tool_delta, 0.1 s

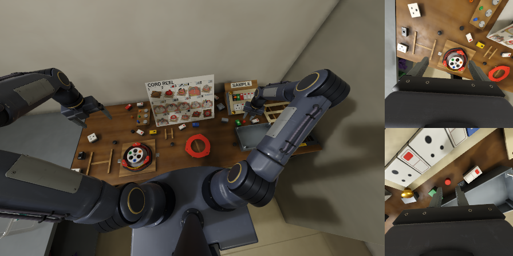R 373 715 493, 0 100 0, 94 0 -34, 33. L -437 494 321, 0 100 0, 90 0 43, 100. Base. Camera 1587, 0 87 50, 100 0 0

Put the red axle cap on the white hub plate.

R503498511500500501500 L514493481500500510500 B500500500
